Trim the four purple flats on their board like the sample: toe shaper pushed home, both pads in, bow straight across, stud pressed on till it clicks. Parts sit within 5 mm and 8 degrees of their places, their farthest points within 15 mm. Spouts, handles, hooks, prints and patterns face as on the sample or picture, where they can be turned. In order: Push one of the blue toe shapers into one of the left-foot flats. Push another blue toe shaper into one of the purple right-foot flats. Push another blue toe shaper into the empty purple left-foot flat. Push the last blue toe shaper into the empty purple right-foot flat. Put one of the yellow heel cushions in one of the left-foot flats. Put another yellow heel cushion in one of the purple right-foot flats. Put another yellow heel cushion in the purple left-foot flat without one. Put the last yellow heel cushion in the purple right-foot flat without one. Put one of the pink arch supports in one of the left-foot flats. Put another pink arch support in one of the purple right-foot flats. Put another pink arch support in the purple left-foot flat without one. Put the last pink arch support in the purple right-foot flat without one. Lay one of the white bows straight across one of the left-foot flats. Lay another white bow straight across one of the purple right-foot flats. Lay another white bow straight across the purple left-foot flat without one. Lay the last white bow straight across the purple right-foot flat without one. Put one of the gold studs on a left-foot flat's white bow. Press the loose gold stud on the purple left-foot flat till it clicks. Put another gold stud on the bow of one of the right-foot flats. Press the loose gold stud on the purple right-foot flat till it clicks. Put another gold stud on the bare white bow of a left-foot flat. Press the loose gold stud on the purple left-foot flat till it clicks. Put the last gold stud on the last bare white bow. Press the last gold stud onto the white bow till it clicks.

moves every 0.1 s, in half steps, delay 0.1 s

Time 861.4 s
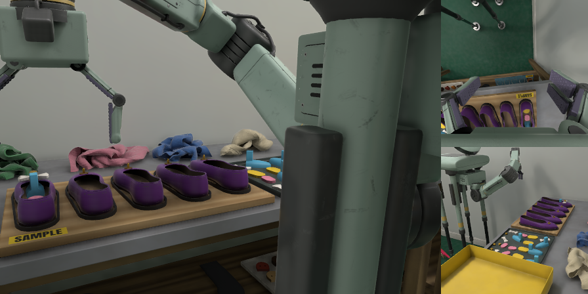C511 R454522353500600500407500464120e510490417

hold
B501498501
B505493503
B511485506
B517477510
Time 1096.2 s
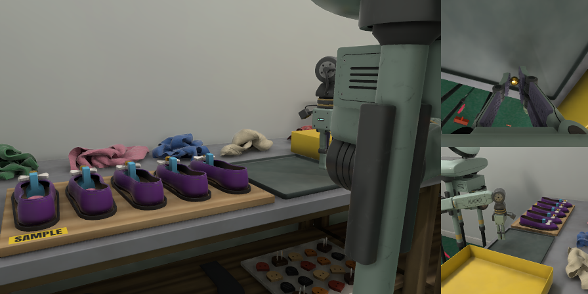C511 R567558488501600500567500574016e637511434

R391480514500502502500
R391480514
R391480514
R391480514
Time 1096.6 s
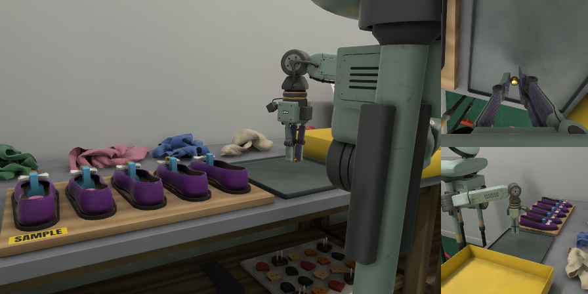C511 R544554491500600500568500574016e623505449

R391480514
R391478514
R393480514
R393480514
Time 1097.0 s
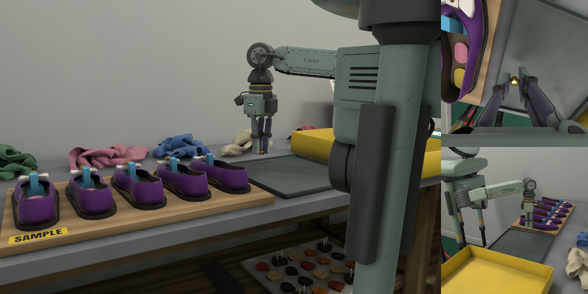C511 R522550494500600499568500573016e605500461

R391480514
R393480514
R395478514
R401482511
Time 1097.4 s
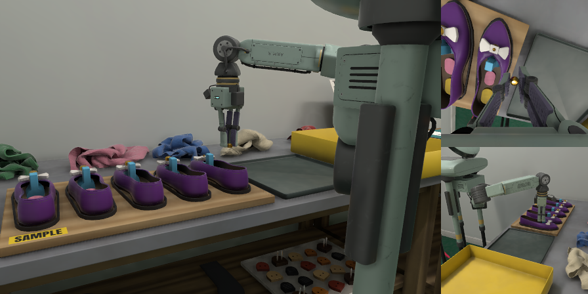C511 R499546497500600499568500573016e584497469

R424494507
R450508503
R482522498
R497528494
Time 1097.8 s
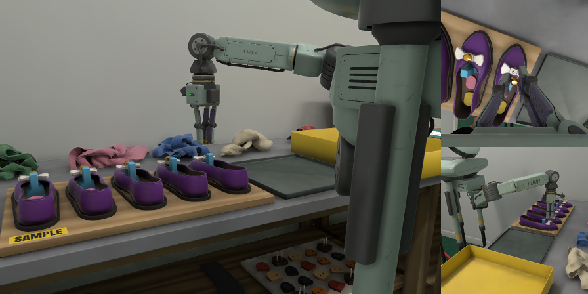C511 R488547498500600500568500574016e573498471

R504520496500502500500
R504508498
hold
hold
hold
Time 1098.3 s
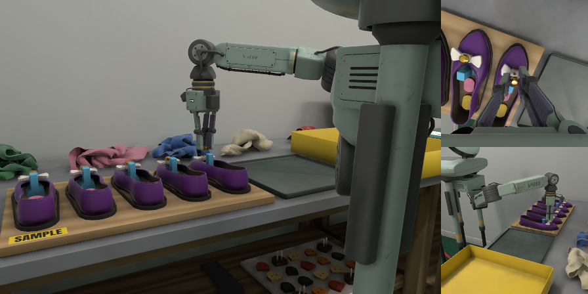C511 R488549497500600500568500573016e574499471

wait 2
R494508505
R491514507
R493518507
R498516502
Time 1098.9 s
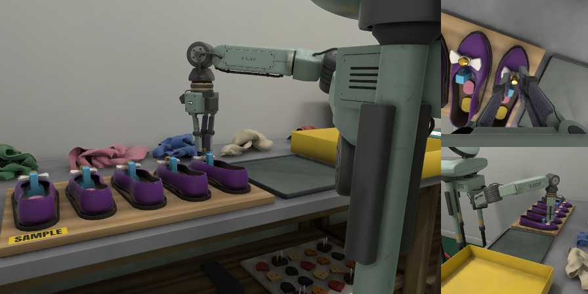C511 R487552498500600500568500573016e573500472

R500514500
R500512500
hold
hold
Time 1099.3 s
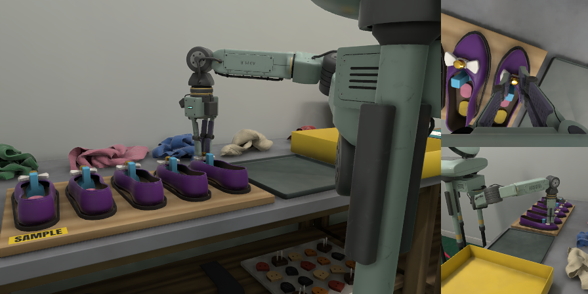C511 R487554498500600500568500573016e573501473

hold
R500500500500500500510
R500500500500500500506
hold
hold
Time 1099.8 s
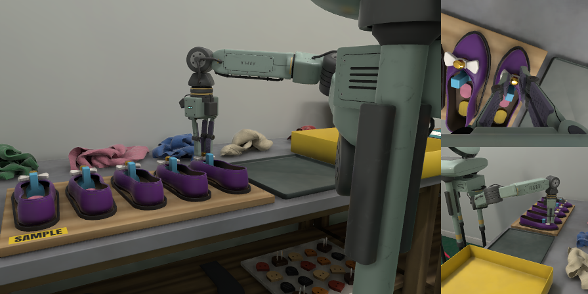C511 R487554498500600500568500573022e573501473

R500496500
R500488500
R504484498500500500478
R509488493
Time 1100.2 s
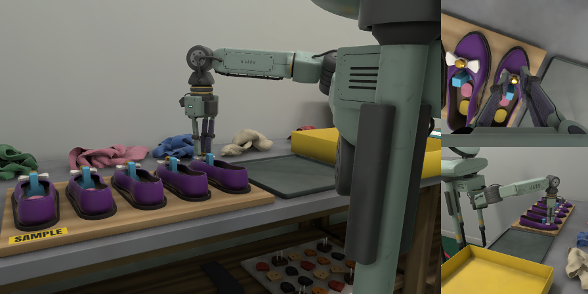C511 R487552498500600500568500573019e573500472

R509496491
R506500495
hold
R500504500
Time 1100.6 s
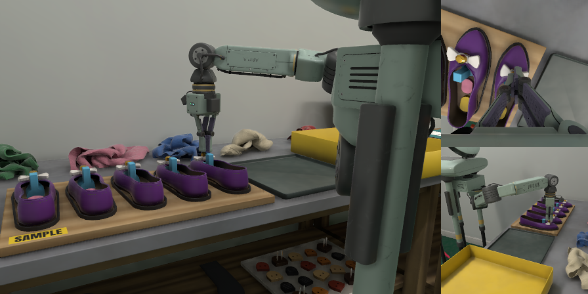C511 R489551497500600500568500573000e575500472

R500508500
R500512500
R500516500
R500522500
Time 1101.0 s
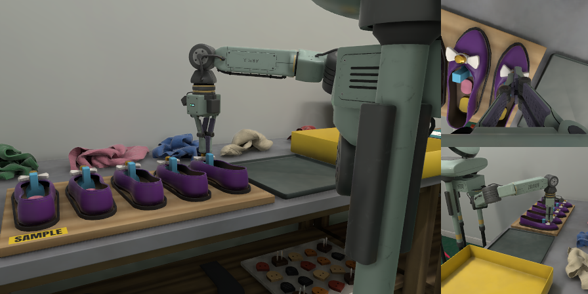C511 R489552497500600500568500573000e575500472

R500528500
R500532500
R500534500
R500534500
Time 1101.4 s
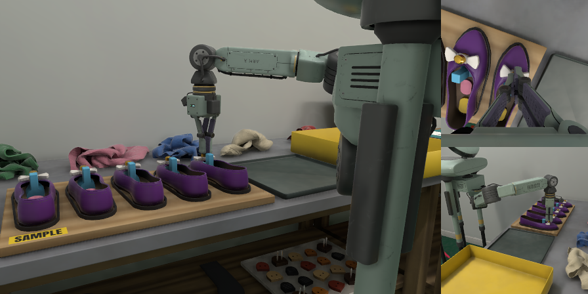C511 R489552497499600501569500573000e575500472

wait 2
R500516500
R500496500
R498462498
R491428493500502500540
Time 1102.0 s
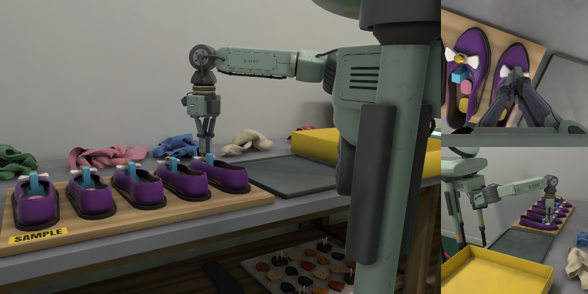C511 R489552497500600500568500573000e575499471

R476416476500508500540e469478493
R456428460500516500540e456490500
R439442446500522500540e441482496
R428444435500526500540e432466486
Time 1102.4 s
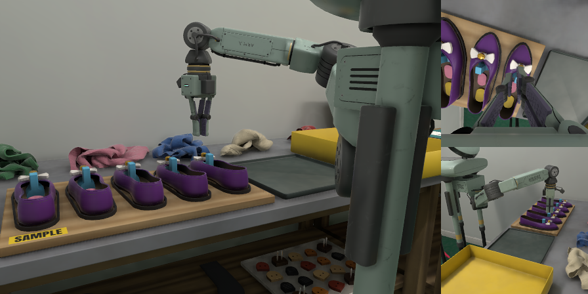C511 R482536491500600500574500567016e566495470

R425446431500528500540e426476487
R428450435500528500540e425490489
R445462451500520500540e441494490
R463474465500514500540
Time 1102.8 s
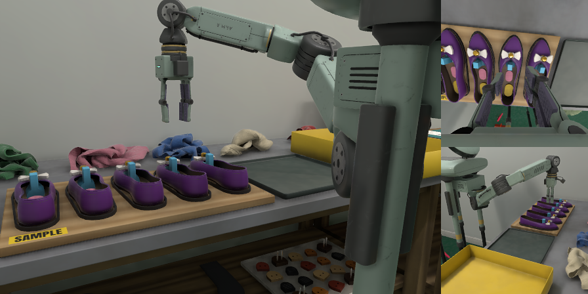C511 R468525478500600500585500552051e552491467

R482488484500506500540
R493498495500502500540
R500500500500500500536
hold
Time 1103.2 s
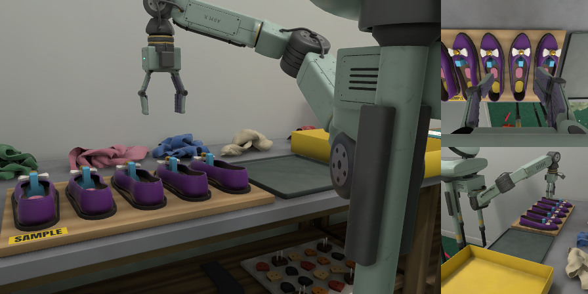C511 R464523474501600500588500548087e549490467

hold
hold
hold
hold
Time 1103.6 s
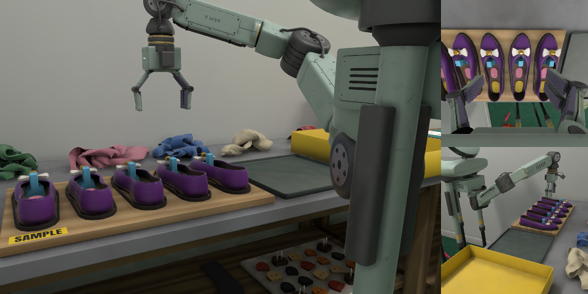C511 R464523474500600500587500548110e549490466

hold
hold
hold
hold
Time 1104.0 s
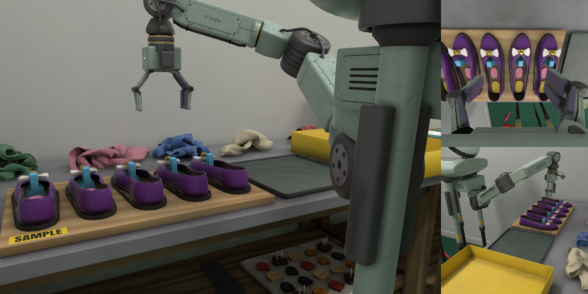C511 R464523474500600500587500548110e549490467

hold
hold
hold
hold
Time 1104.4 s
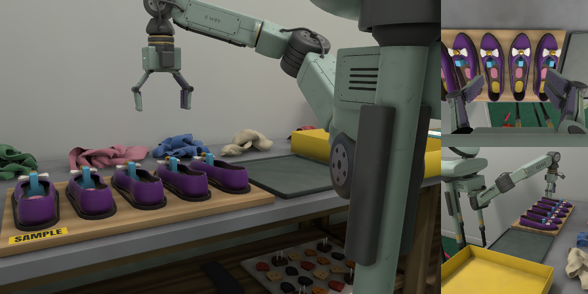C511 R464523474500600500587500548110e549490467

done
